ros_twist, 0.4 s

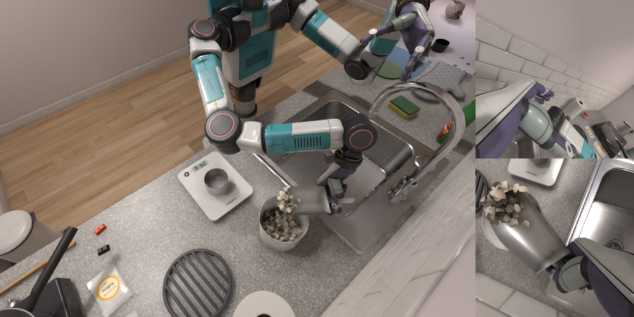R 650 -222 1011, 73 -39 -56, -60 2 -80, 0, tips 17 51 117, 25 54 121, 5 42 117, -8 29 64, -17 31 56. L 523 -30 1327, -14 -93 -33, -99 11 10, 93, tips 15 10 122, 21 -103 119, 4 -105 123, -13 -106 119, -28 -102 98. Camera 715 -580 1637, -47 34 -81, 62 78 -3

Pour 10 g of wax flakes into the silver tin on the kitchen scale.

right_twist: {linear: {x: 0.008, y: 0.010, z: 0.006}, angular: {x: 0.15, y: 0.18, z: -0.13}}
right_gripper: {position: 0.000}
right_thumb: {thumb_x: 0.000, thumb_y: 0.000, thumb_z: 0.000}
right_index: {index_x: 0.000, index_y: 0.000, index_z: 0.000}
right_middle: {middle_x: 0.000, middle_y: 0.003, middle_z: 0.003}
right_ring: {ring_x: 0.000, ring_y: 0.000, ring_z: 0.000}
right_little: {little_x: 0.000, little_y: 0.000, little_z: 0.000}
left_twist: {linear: {x: -0.001, y: 0.001, z: 0.000}, angular: {x: 0.00, y: 0.00, z: 0.00}}
left_gripper: {position: 0.093}
left_thumb: {thumb_x: 0.000, thumb_y: 0.000, thumb_z: 0.000}
left_index: {index_x: 0.000, index_y: 0.000, index_z: 0.000}
left_middle: {middle_x: 0.000, middle_y: 0.000, middle_z: 0.000}
left_ring: {ring_x: 0.000, ring_y: 0.000, ring_z: 0.000}
left_little: {little_x: 0.000, little_y: 0.000, little_z: 0.000}
